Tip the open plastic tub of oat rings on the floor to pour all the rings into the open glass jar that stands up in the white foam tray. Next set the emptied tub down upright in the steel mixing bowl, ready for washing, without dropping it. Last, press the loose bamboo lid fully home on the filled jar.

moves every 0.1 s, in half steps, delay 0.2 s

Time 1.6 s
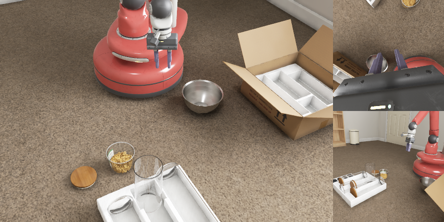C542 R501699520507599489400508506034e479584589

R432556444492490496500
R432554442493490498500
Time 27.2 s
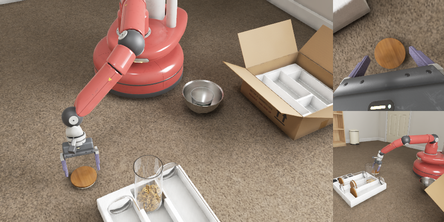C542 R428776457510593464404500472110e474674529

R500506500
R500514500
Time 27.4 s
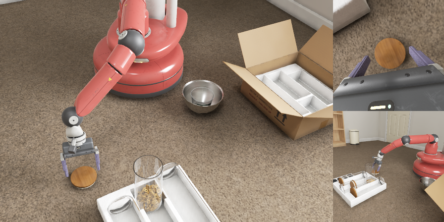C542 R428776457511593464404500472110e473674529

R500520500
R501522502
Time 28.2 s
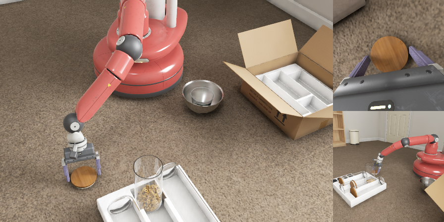C542 R428785457511593464404500472110e471680530

hold
hold
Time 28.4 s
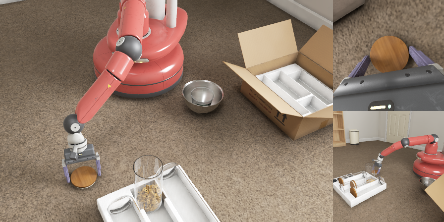C542 R428785457511593464404500472110e471680530

R500498500500502500460
R500498500500502500460
R500498500500500500460
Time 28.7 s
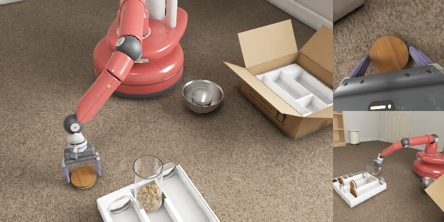C542 R428785457510593464404500472104e471680530

R500498500499498498490
R500490500499500498490
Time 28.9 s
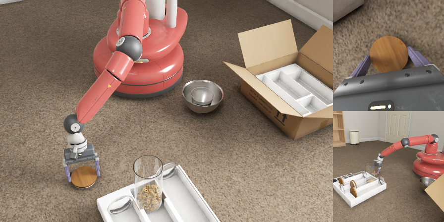C542 R428785457510593464404500472101e471680530

R500476500500500500490
R504450499
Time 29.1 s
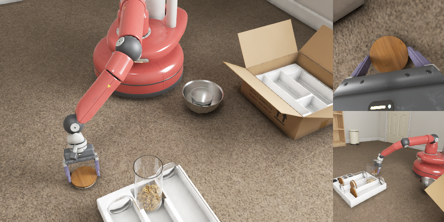C542 R428785457511593464404501472101e471680530

R506424498e528454500
R517406494
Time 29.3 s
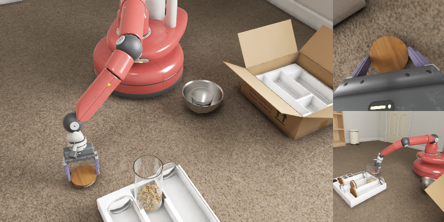C542 R428780456511593464404500472101e472676529

R530402489500502500500
R542404482
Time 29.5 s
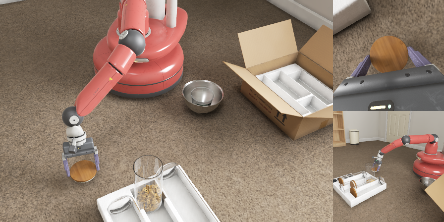C542 R430770456511593464404500472101e476670529

R554410478
R559414476
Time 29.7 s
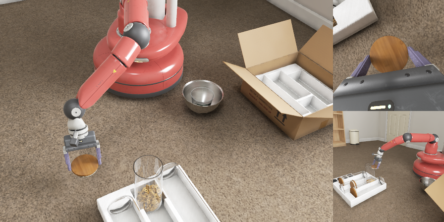C542 R436758453510593464404500473101e481663530

R561418475
R560416473
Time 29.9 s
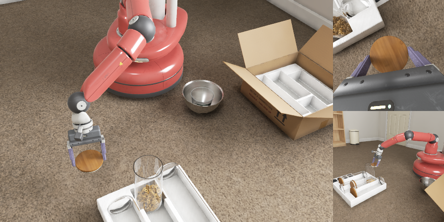C542 R440751451510593464404500473101e486657532

R560416473500502500500
R563418474e535478513
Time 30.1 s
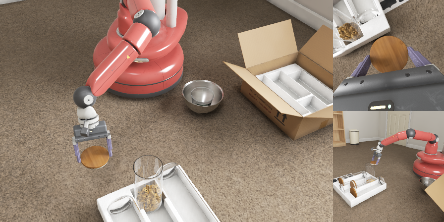C542 R449740448510593464404500473101e490653533

R571424472
R575436468
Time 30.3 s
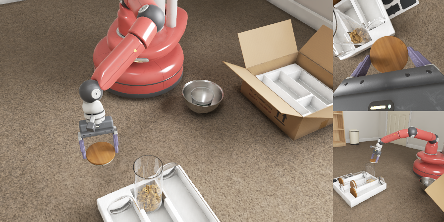C542 R456731445510593464404500474101e494650535

R581446466
R589464463499500498500
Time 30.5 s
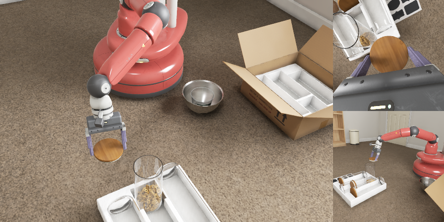C542 R464725441510593464404500474101e497648537

R592480461
R587492464
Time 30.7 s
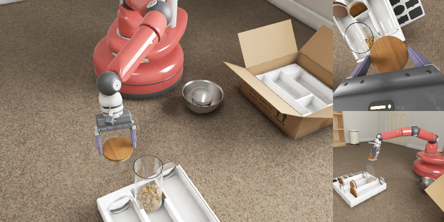C542 R474722437510593464403500474101e499649537

R578496469
R563502474
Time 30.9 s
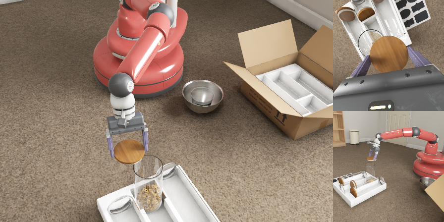C542 R481721434510593464403500474101e501652537

R546508481
R527514488
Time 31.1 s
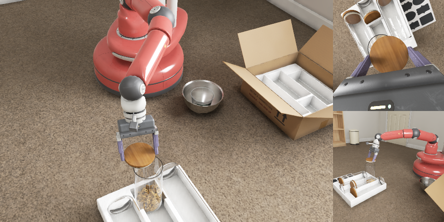C542 R490722430510593465404500474101e501655536

R513512495
R504506499
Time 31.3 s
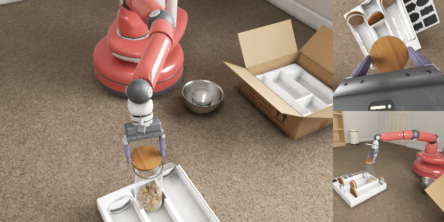C542 R492724429510593464404500474101e500657536

R501500502
hold
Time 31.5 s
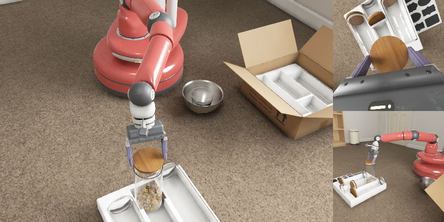C542 R493725429510593464404501474101e500658535

hold
hold
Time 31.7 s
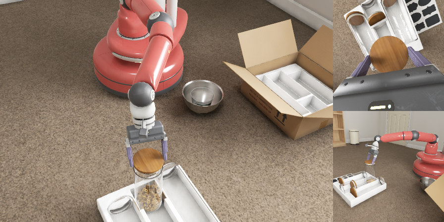C542 R493725429510593464404501474101e500658536

hold
hold
hold
R499496503
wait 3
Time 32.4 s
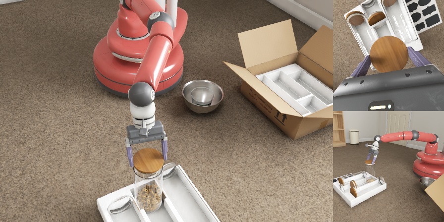C542 R493725429510593464404500474101e500658536

R498500501
R498502501
R497508499
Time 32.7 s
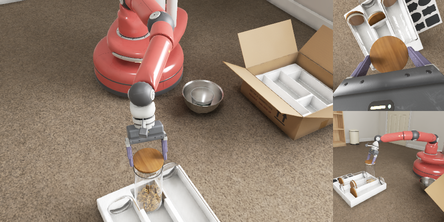C542 R492725429510593464404500474101e500658536

R497512499
R498514501
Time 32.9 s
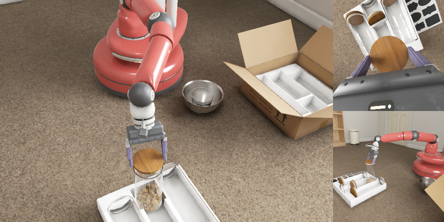C542 R492727429510593464404500474101e500659535

R501514502
R501516502
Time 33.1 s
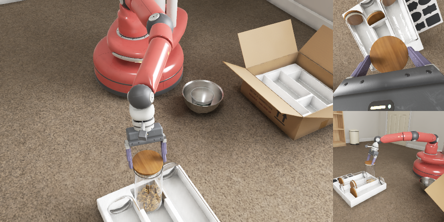C542 R492728429510593464404501474101e500660535

R501516502
R501516502
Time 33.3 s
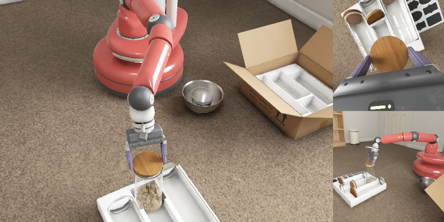C542 R492730429510593464404500474101e500661535

R499520503
R499526503
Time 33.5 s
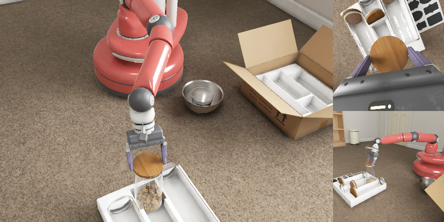C542 R492731429511593464404501474101e500661535

R499532503
R499528503
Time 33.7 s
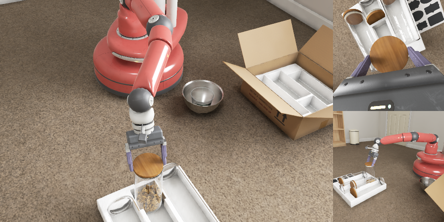C542 R492731429512593464404502474101e499662535

R498530505
hold
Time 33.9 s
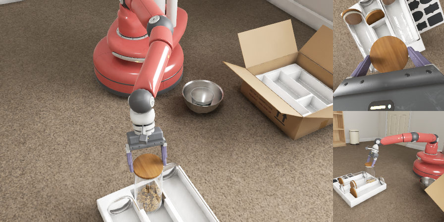C542 R493732429510592463404500474101e500662535

hold
hold
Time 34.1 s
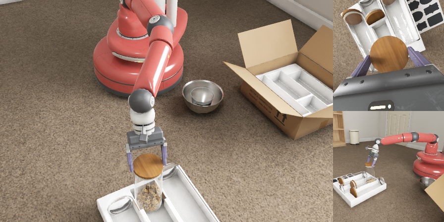C542 R493732429510592462404500474101e500662535

R499518503504502500510
R499504503
R498494501
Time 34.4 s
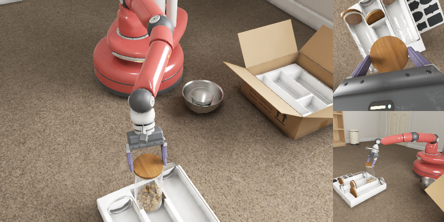C542 R493731429510592463404500474101e500662535

R498472501
R499472503
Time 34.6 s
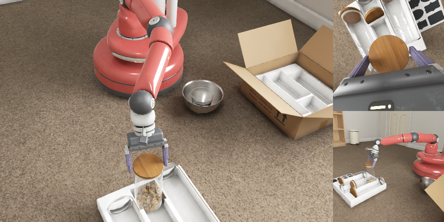C542 R492733429510593464403500475110e499662535

R499472503
R500464504
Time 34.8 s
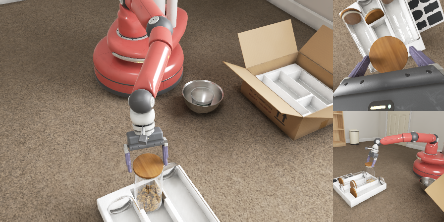C542 R492730429510593464403500474110e500661535

R498454507
R497444514
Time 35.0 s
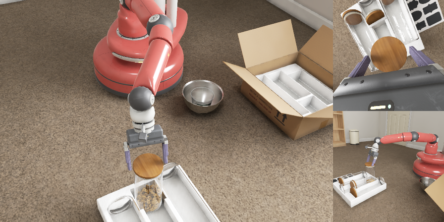C542 R492727429510593464403500474110e500659535

R493436522
R493428528
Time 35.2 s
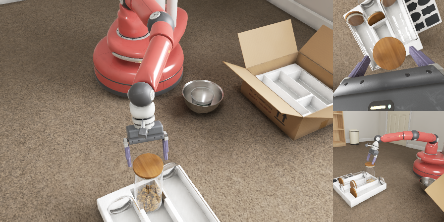C542 R492722430510593464403500474110e501655537

R491426529
R494440524
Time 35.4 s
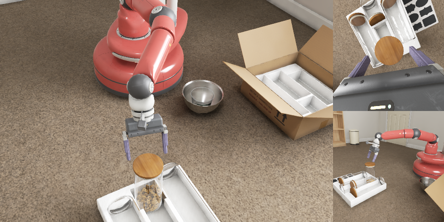C542 R491713433510593464403500474110e504649539

R495462515
R499482509
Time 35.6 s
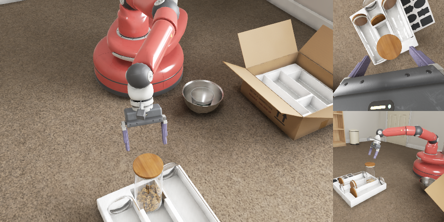C542 R491707435510593464403500474110e506644541

hold
hold
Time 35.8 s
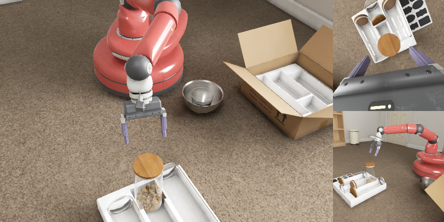C542 R490704437510593464403500474110e506642542

hold
hold
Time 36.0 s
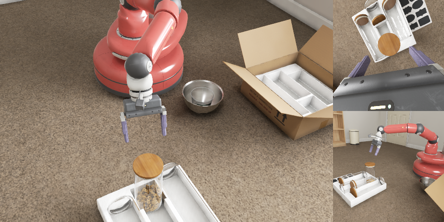C542 R490704437510593464403500474110e506642542

hold
hold
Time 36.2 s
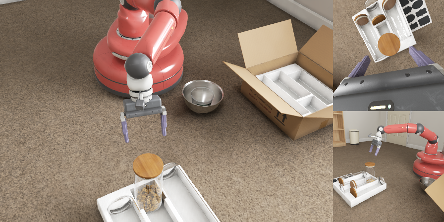C542 R490704437510593464403500474110e506642542

hold
hold
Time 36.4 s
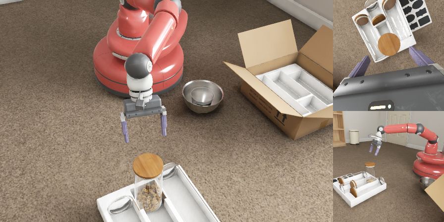C542 R490704437510593464403500474110e506642542

hold
hold
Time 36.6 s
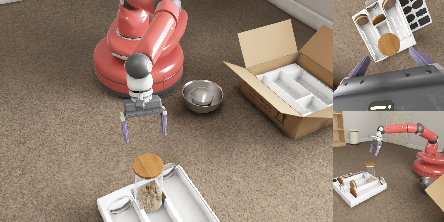C542 R490704437510593464403500474110e506642542

done
